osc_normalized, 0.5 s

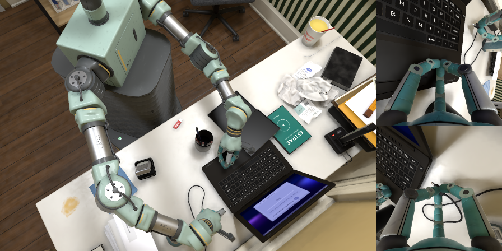R 594 -469 43, 25 33 -91, -56 -71 -42, 4, tips 0 -7 142, 11 3 145, -11 4 145. L 581 -262 31, 8 -69 -72, 8 -71 70, 0, tips 0 9 147, 6 -1 146, -7 -1 146. Base. Camera 490 -482 1065, -10 31 -95, 95 30 -1

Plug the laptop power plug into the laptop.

[0.086, 0.062, -0.060, -0.002, 0.008, 0.001, 0.91, 0.000, 0.018, -0.003, -0.019, -0.005, -0.012, 0.019, -0.006, -0.019, -0.003, 0.000, -0.044, -0.004, -0.005, 0.008, 0.99, 0.000, 0.006, -0.003, 0.000, 0.000, 0.000, 0.000, 0.000, 0.000, 0.000, 0.000, 0.000]
